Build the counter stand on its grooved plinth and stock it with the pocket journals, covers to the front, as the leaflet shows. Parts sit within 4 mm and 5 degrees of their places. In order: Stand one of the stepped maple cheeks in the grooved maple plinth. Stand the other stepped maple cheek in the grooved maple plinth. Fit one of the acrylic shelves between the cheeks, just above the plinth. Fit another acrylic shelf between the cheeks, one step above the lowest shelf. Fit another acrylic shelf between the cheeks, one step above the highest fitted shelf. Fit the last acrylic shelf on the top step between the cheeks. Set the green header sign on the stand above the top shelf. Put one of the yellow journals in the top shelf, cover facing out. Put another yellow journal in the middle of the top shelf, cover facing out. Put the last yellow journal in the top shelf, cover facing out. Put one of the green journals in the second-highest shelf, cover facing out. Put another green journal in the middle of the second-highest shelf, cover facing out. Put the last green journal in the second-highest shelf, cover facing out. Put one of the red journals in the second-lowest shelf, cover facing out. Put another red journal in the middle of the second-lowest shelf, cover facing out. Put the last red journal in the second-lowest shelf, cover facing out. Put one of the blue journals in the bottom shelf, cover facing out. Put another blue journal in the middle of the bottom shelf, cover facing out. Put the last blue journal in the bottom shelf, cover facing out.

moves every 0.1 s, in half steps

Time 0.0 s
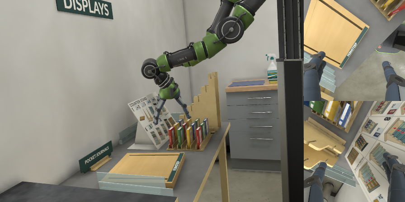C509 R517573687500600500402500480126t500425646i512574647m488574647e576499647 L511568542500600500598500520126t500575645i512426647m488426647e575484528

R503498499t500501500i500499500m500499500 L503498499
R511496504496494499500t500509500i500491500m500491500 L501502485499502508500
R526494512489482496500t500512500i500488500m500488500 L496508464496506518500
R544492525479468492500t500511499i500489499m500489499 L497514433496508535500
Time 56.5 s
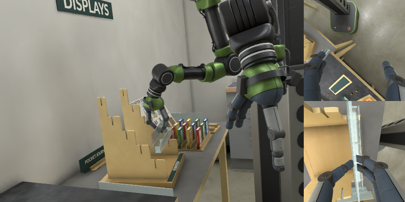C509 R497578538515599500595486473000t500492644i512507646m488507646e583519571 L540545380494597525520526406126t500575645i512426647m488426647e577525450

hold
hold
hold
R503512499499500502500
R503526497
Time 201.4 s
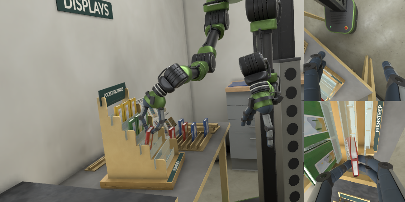C509 R487572517474596490594523475009t500488645i512514646m488514647e559516595 L580575484495597526519526405126t500575645i512426647m488426647e618555555

R500512506493498502500
R494514517490498505500
R487512523487498506500
R481514523
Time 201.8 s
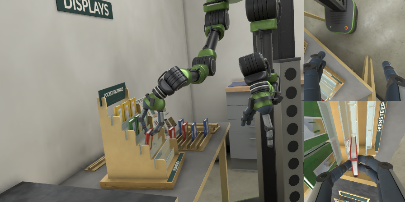C509 R485574519473595484594523475009t500487645i512514646m488514646e560520598 L580575485495597526519526405126t500575645i512426647m488426647e618555555

R479516518494500504500
R483516511
R491514507
R496508505
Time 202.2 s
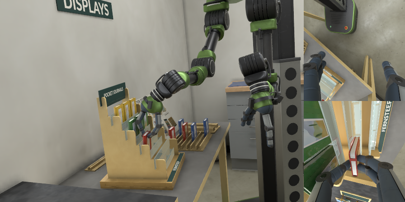C509 R483577520472594483594524475010t500487646i512514646m488513646e559521600 L580575484495597526519526405126t500575645i512426647m488426647e618555554

hold
hold
hold
hold
hold
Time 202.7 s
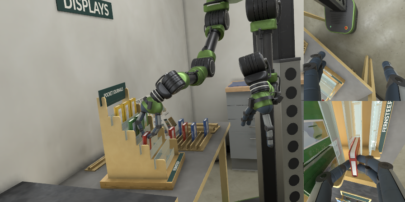C509 R482577521472594483594524475010t500487646i512514646m488513646e559521600 L580575485495597526519526405126t500575645i512426647m488426647e618555554

Rt500509497i500495499m500495498
R501498503t500503499i500498500m500498500
R501496503t500499500i500501500m500501500
R501490503t500498500i500502500m500502500
R505472504t500497500i500503500m500504500
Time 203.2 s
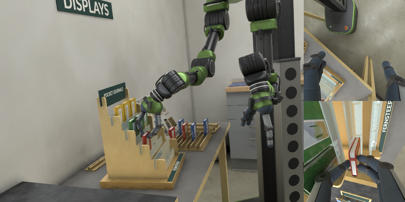C509 R482576521471594483594524475014t500484646i512516646m488514646e559521600 L580575485495597526519526405126t500575645i512426647m488426647e618555554

R512454509t500496499i500504500m500504500
R531450531502500501500t500491499i500509500m500508500
R551458557504502500500i500506500m500507500
R571476586507504498500i500504500
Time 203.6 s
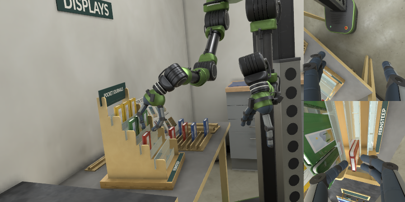C509 R487570526471594484594524475029t500476645i512523646m488522646e562526604 L580575484495597526519526405126t500575645i512426647m488426647e618555555

R581490605508506496500
R583504616508506496500
R580514623508506496500m500501500
R572520629507504494500
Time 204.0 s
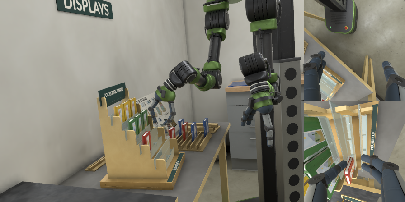C509 R499570543472595488593524473032t500475645i512523646m488523646e571539617 L580575485495597526519526405126t500575645i512426647m488426647e618555554

R563522634507504494500
R544524640503504491500
R530526643503504491500
R516526647503506486500
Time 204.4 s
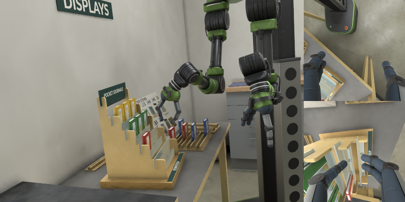C509 R506574565476597491594520471032t500475645i512523646m488524646e579549633 L580575485495597526519526405126t500575645i512426647m488426647e618555554

R514524646504506484500
R517524645505508481500
R519528644506510479500
R520534642506510479500
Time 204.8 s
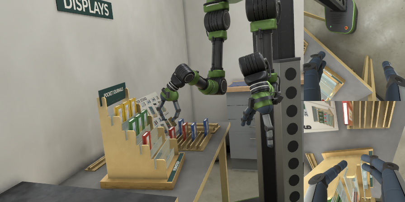C509 R509578588486599494594511468032t500475645i512523646m488524646e584553647 L580575485495597526519526405126t500575645i512426647m488426647e618555554

R519542639506510479500
R516550634505508481500
R514554624505506481500
R509554597504506482500
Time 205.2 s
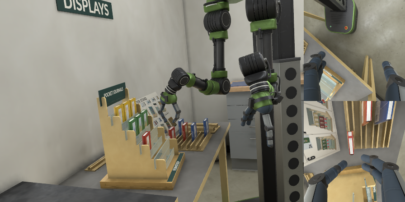C509 R511585606496600496593502464032t500475645i512523646m488524646e591555657 L580575485495597526519526405126t500575645i512426647m488426647e618555554

R507550569504506484500
R503536537502504488500
hold
R502508507
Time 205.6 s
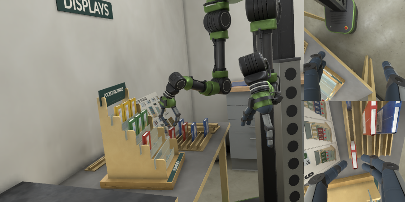C509 R511592615504600498592496462032t500475645i512523646m488524646e593555660 L580575485495597526519526405126t500575645i512426647m488426647e618555554

hold
hold
hold
R503516503502500501500t500505500i500496500m500496500
R504534506
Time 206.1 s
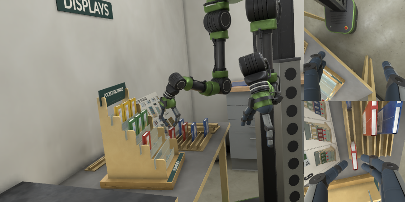C509 R512593615504600498592496462028t500477645i512522646m488522646e593555660 L580575485495597526519526405126t500575645i512426647m488426647e618555554

R504546506t500505500i500496500m500496500
R503544503t500505500i500496500m500496500
R501530503t500505500i500496500m500496500
Rt500505500i500496500m500496500
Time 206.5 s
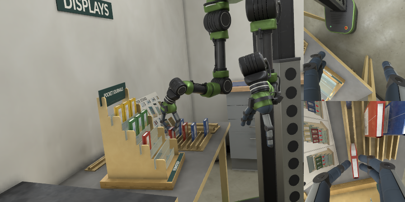C509 R512600616504600499592496462017t500483645i512517646m488517646e595555661 L580575485495597526519526405126t500575645i512426647m488426647e618555554

R502506501t500505500i500496500m500496500
Rt500505500i500496500m500496500
Rt500502500i500496500m500496500
Rt500502499i500499500m500499500
Rt500506497i500496498m500497498
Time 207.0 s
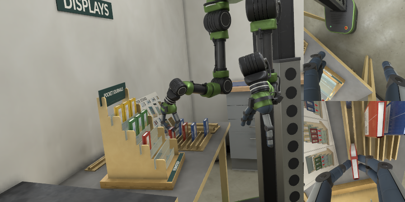C509 R512600616504600499592496462011t500486646i512514647m488515647e595555661 L580575485495597526519526405126t500575645i512426647m488426647e618555554

Rt500510495i500494497m500494497
Rt500510496i500492497m500492497
R499496502
R501478503
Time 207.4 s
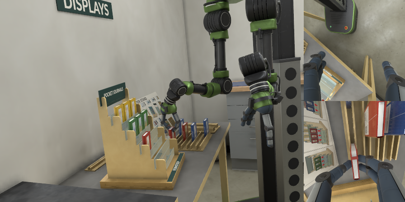C509 R512600616504600499592496462010t500488645i512514646m488514646e595555661 L580575485495597526519526405126t500575645i512426647m488426647e618555554

R502458501
R502438501
R502426494
R502416473503500499500
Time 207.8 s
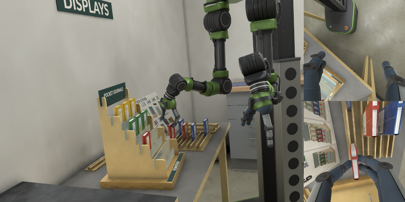C509 R512592615503600498592496462010t500488645i512514646m488514646e594555660 L580575485495597526519526405126t500575645i512426647m488426647e618555554

R503412446505498498500
R503412418506498496500
R502416396507496494500
R502420386507496494500
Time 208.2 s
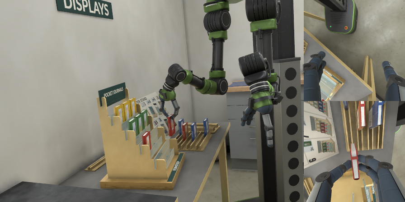C509 R512581607504600501593496462010t500488645i512514646m488514646e585554652 L580575485495597525519526405126t500575645i512426647m488426647e618555554

R498426378507494492500
R496436373505492493500
R491444369507492494500
R485452367506492496500
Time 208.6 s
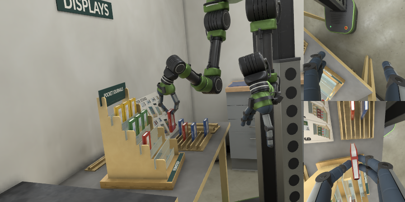C509 R511569585509599506594494466010t500488645i512514646m488514646e574548636 L580575485495597526519526405126t500575645i512426647m488426647e618555554

R479458366508494501500
R475464365506496507500
R471470366505498515500
R466476366505498521500
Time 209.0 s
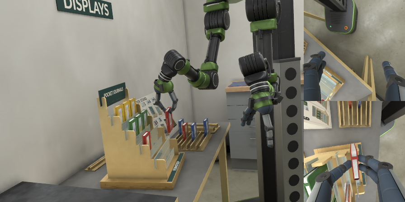C509 R507563563506599510595497468010t500488645i512514646m488514646e566539618 L580575484495597526519526405126t500575645i512426647m488426647e618555554

R463482369505496525500
R459490374504494529500
R458498384503492533500
R462506413503492531500
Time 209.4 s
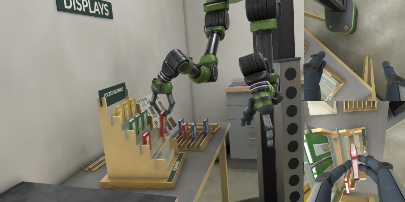C509 R501561543492599514595512471010t500488645i512514646m488514646e563527604 L580575484495597526519526405126t500575645i512426647m488426647e618555554

R471510447501492526500
R483510477500496517500
R492504493498498510500
hold
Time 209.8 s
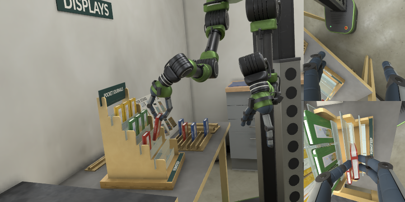C509 R496563536480597514594523474010t500488645i512514646m488514646e564523599 L580575484495597526519526405126t500575645i512426647m488426647e618555555

hold
hold
R493508506
R485514512
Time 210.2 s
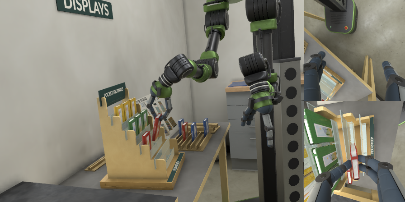C509 R496564536480597514594524474010t500488645i512514646m488514646e564523599 L580575484495597526519526405126t500575645i512426647m488426647e618555554

R477522515500502500500
R477524515
R483528511
R491534507
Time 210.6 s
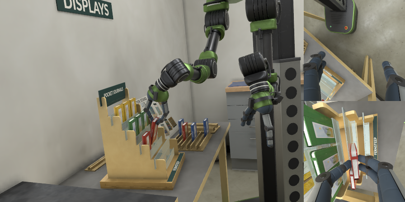C509 R492568537480597514593523473010t500488645i512514646m488514646e562523600 L580575485495597526519526405126t500575645i512426647m488426647e618555554

R497528503
R499522502
R499510497
R499506497
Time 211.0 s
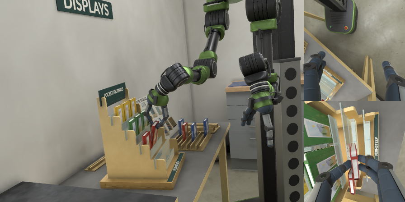C509 R492572537480597514593523473010t500488645i512514646m488514646e562523600 L580575484495597526519526405126t500575645i512426647m488426647e618555554

R500508500497500501500
R500512506492498504500
R494514517490496505500
R487512523490494505500
